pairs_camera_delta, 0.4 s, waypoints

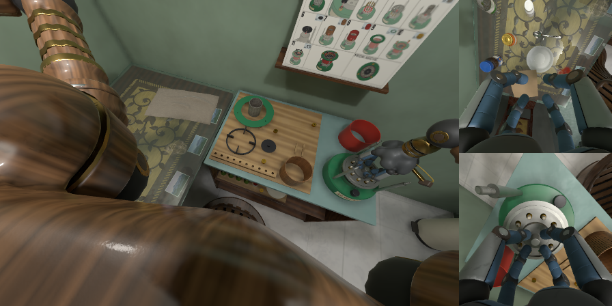R 613 68 676, 2 43 90, -89 -41 21, 33, tips 0 -26 179, 26 0 179, 0 26 179, -26 0 179. L -695 -9 385, 0 42 91, 76 -59 27, 50, tips 0 35 179, 35 0 178, 0 -35 178, -34 0 178. Base. Camera 1556, 0 -42 -91

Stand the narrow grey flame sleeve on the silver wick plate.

R: position x=+0 y=-6 z=-13 rotation rx=+0.0 ry=+0.0 rz=+0.0 grip=+1 thumb thumb_x=+0 thumb_y=+0 thumb_z=+0 index index_x=+1 index_y=+0 index_z=-1 middle middle_x=+0 middle_y=+0 middle_z=-1 ring ring_x=+1 ring_y=+0 ring_z=+0 | L: position x=-1 y=+0 z=+0 rotation rx=+0.1 ry=+0.2 rz=+0.5 grip=+1 index index_x=+0 index_y=+0 index_z=+0 middle middle_x=+0 middle_y=+0 middle_z=+0 ring ring_x=+0 ring_y=+0 ring_z=+0 | base forward=+0 left=+0 turn_left=+0.1
